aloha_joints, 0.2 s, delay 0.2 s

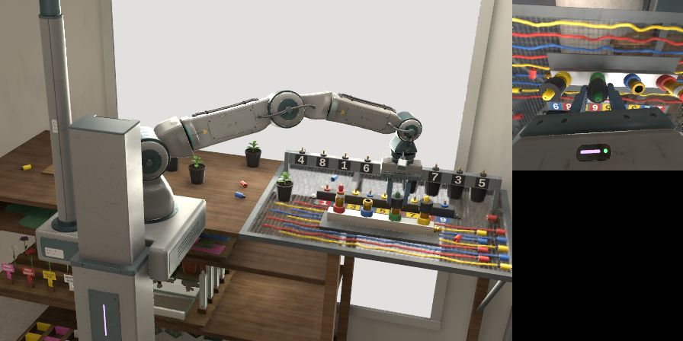R joints 57 70 -19 37 18 75 105, 391 -633 109, -1 0 -100, -12 99 0, 36. Torso joints 597. Base. Camera -1425 -670 962, 89 22 -40, 26 -97 3
[0.991, 1.229, -0.325, 0.643, 0.312, 1.304, 1.828, 0.33, 0.597, 0.000, 0.000, 0.000]

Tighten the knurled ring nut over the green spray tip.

[0.986, 1.228, -0.329, 0.646, 0.308, 1.301, 1.831, 0.46, 0.597, 0.000, 0.000, 0.000]
